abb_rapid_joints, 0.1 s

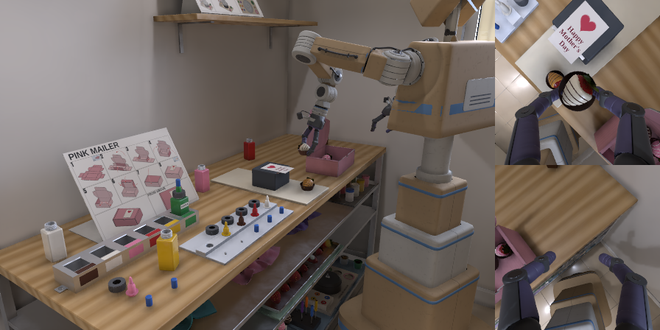R joints 101 15 -120 120 -71 -33 -55, 411 -176 155, 50 -3 -87, -30 -94 -14, 67, tips 0 -42 146, 0 41 147. L joints 109 34 -129 121 -75 -9 -25, 342 355 153, 9 30 -95, 95 -30 0, 43, tips 0 30 146, 0 -30 147. Torso joints 574. Base. Camera -802 1346 578, 81 -50 -31, -53 -85 -1
T_ROB_R: MoveAbsJ [100.8,14.7,-119.8,120.3,-70.9,-33.3,-55.0], vmax, fine, tool0;
T_ROB_R: g_MoveTo 66.6;
T_ROB_R: Set_thumb [0.0,-41.9,145.9];
T_ROB_R: Set_index [0.0,41.3,146.6];
T_ROB_L: MoveAbsJ [109.1,34.0,-129.4,121.1,-74.6,-8.7,-24.7], vmax, fine, tool0;
T_ROB_L: g_MoveTo 43.4;
T_ROB_L: Set_thumb [0.0,30.4,145.9];
T_ROB_L: Set_index [0.0,-29.6,146.7];
Set_torso [574.4];
Set_base [0.0,0.0,0.0];

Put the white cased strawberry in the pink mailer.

T_ROB_R: MoveAbsJ [100.8,14.8,-119.7,120.4,-70.9,-33.3,-55.0], vmax, fine, tool0;
T_ROB_R: g_MoveTo 66.7;
T_ROB_R: Set_thumb [0.0,-42.8,145.4];
T_ROB_R: Set_index [0.0,41.8,146.5];
T_ROB_L: MoveAbsJ [107.6,26.1,-126.4,113.9,-72.9,-5.2,-28.8], vmax, fine, tool0;
T_ROB_L: g_MoveTo 28.9;
T_ROB_L: Set_thumb [0.0,26.1,145.1];
T_ROB_L: Set_index [0.0,-23.5,145.7];
Set_base [0.2,0.1,0.0];
